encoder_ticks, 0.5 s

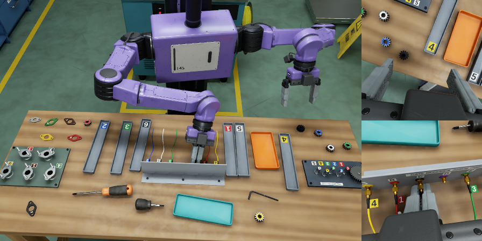R joints 104 22 79 104 -83 -111 123, 558 -60 39, 61 -25 -75, -16 -97 19, 8. L joints 105 86 107 128 -42 -122 85, 419 331 154, 37 0 -93, 0 -100 0, 94. Torso joints 565. Base. Camera 1093 -172 950, -62 7 -78, 12 99 0
3227,2302,2944,3229,1103,786,3452,8,3241,3022,3266,3505,1565,663,3011,94,565,0,0,2048

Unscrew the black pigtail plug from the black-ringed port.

3279,2082,2807,3050,1312,530,3430,20,3240,3022,3266,3504,1564,665,3010,94,566,0,0,2048
